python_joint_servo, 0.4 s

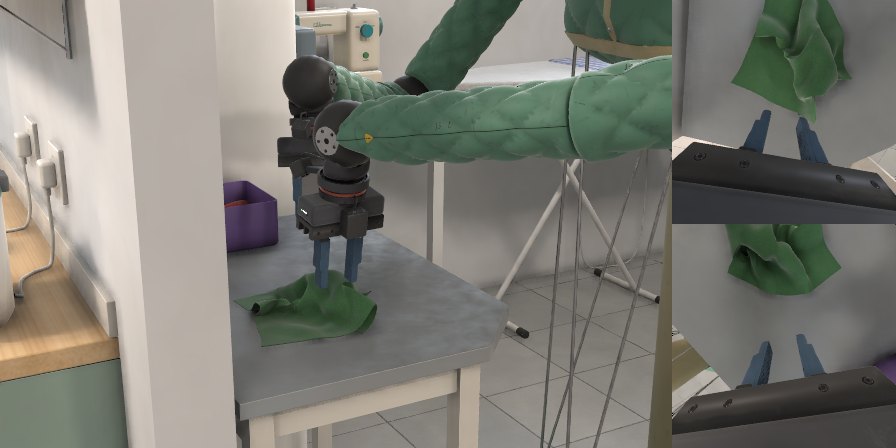R joints 27 25 -47 109 42 -96 -25, 650 -31 114, 5 20 -98, 98 -20 1, 35. L joints 50 51 -76 106 64 -71 -22, 684 224 95, 4 -15 -99, -97 -24 0, 37. Torso joints 890. Base. Camera 1019 1442 560, -25 -92 -30, -96 27 -2
right.servo_j([0.470, 0.438, -0.817, 1.900, 0.739, -1.674, -0.430])
right.gripper.move(0.035)
left.servo_j([0.876, 0.883, -1.330, 1.857, 1.118, -1.247, -0.375])
left.gripper.move(0.037)
torso.move(0.890)
base.move(0.000, 0.000, 0.000)

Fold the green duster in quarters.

right.servo_j([0.574, 0.373, -0.875, 1.753, 0.778, -1.676, -0.594])
left.servo_j([0.924, 0.838, -1.346, 1.773, 1.158, -1.262, -0.503])
